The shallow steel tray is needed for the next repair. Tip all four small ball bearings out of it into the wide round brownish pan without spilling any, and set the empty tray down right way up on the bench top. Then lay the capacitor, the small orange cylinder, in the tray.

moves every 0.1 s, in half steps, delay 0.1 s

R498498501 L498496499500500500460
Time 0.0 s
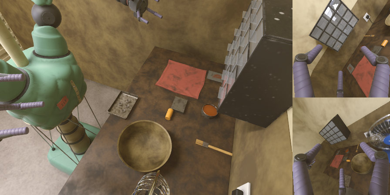C551 R443575302598507519518512402102e338511336 L513597449572507431435542437102e420522478

L493504491500502500460
L490514478502504501460
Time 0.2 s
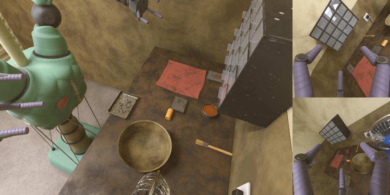C551 R443575302598507519518512402102e338511336 L512597449572507431435542437102e420522478

L482532457507506504500
R496496499 L476546436510510507460
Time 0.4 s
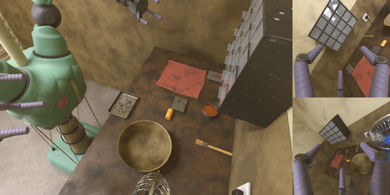C551 R443575302598507519518512402102e338511336 L512600446571508430433542438089e420522478

L469562419515514510460
L464574406518520514460
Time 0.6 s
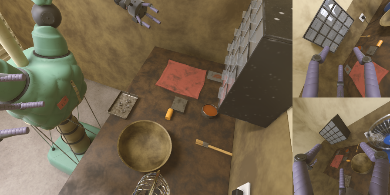C551 R443575302598507519518512402102e338511336 L510604440568513428430543442062e421523477

L460584399523524516460
L458586400526528520465
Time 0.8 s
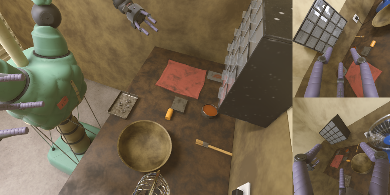C551 R443575302598507519518512402102e338511336 L507611432563520425425543449038e424524477

L458588402529532521500
L460584407531532521500
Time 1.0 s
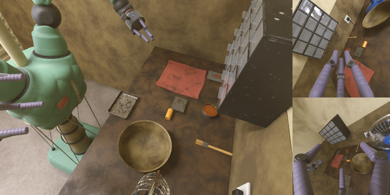C551 R443575302598507519518512402102e338511336 L504619424555529422419542459020e426525476

L463582413531532521500
L465578418531532522500
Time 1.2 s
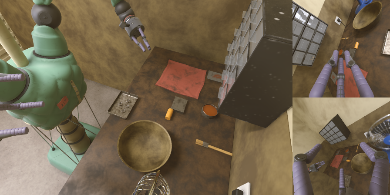C551 R443575302598507519518512402102e338511336 L501626416546539420413540470020e430526474

L467576424531534522500
L468574430531534522500
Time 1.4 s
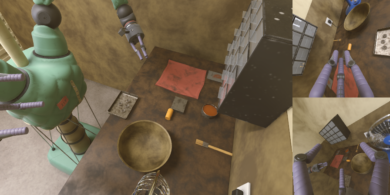C551 R443575302598507519518512402102e338511336 L498632410535548420409536482020e434527472

R498498501 L469574434531532521500
L470574438531532521500
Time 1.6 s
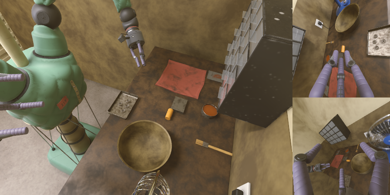C551 R443575302598507519518512402102e338511336 L496639404524557422405531494020e439529469

L471574440531532521500
L471576440531532522500
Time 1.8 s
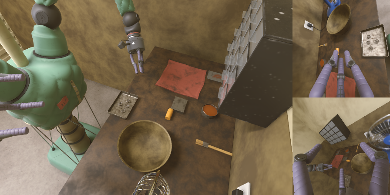C551 R443575302598507519518512402102e338511336 L493645399514565425404526505020e444531466

L471576442531532521500
L471580442533532520500
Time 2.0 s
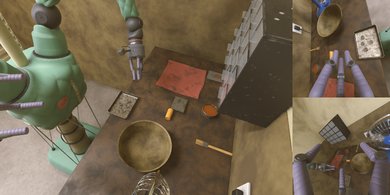C551 R443575302598507519518512402102e338511336 L491651394503572430403519516020e450534462

L474582445530530519500
L475582447528528519500
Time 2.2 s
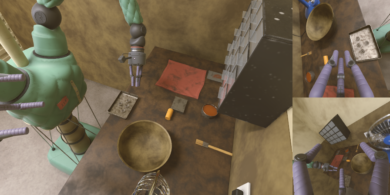C551 R443575302598507519518512402102e338511336 L489658389492577437404512526020e456537456

L479572456523522514500
L482560466518518512500
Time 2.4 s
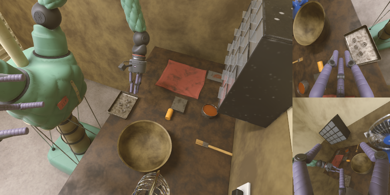C551 R443575301598507519518512402102e338511336 L488665385484581443406505533020e461542451

L486540479
L491520490
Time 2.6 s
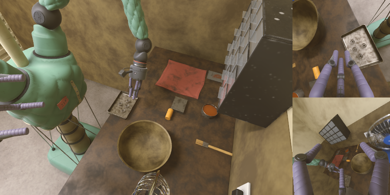C551 R443575301598507519518512402102e338511336 L486669383480583447407501537020e464545447

hold
hold
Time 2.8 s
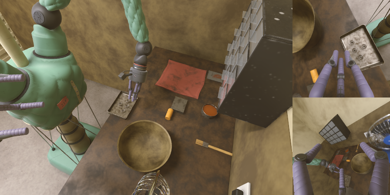C551 R443575301598507519518512402102e338511336 L486670382479583448407500538020e465546446

hold
hold
hold
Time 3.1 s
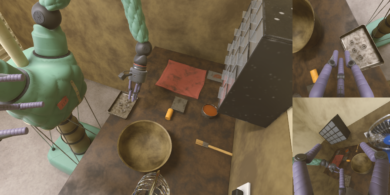C551 R443575301598507519518512402102e338511336 L486670382479583448407500538020e465546446

hold
L497494503
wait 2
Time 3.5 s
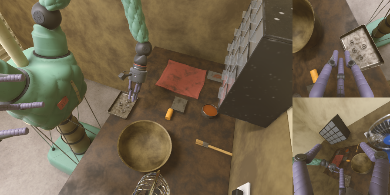C551 R443575302598507519518512402102e338511336 L486670382479583448407500538020e465545447

L498496501
hold
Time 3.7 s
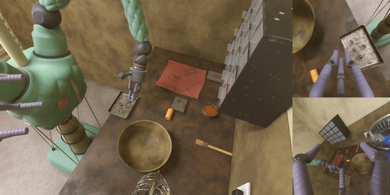C551 R443575302598507519518512402102e338511336 L486670382479583448407500538020e465545447

hold
L502514506
L505534511
L505562509501500502500
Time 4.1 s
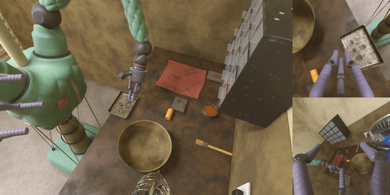C551 R443575301598507519518512402102e338511336 L486671383479583448407500538020e466547447

L503576503
L499576496
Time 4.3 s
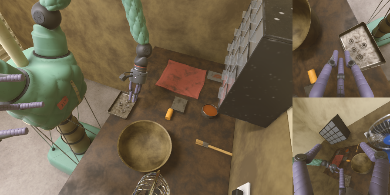C551 R443575302598507519518512402102e338511336 L487676384479583448407500538020e469552446

L494564493
L493548491
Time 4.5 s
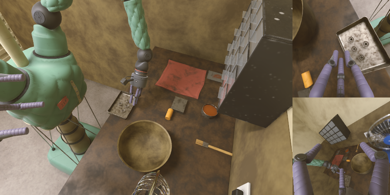C551 R443575302598507519518512402102e338511336 L487683383478583448407499538020e471557445

L494532493
L495518495
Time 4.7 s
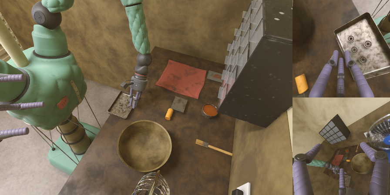C551 R443575302598507519518512402102e338511336 L487687382478583448407499538020e472560444

hold
hold
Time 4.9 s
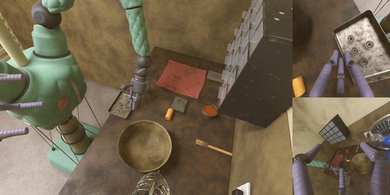C551 R443575302598507519518512402102e338511336 L486689382478583448407499538020e473561444

hold
hold
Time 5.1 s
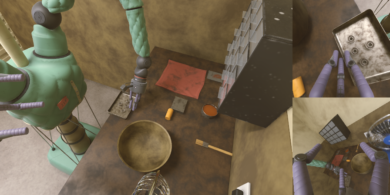C551 R443575302598507519518512402102e338511336 L486689382478583448407499538020e473561444

L498502501500500500480
L498504501
hold
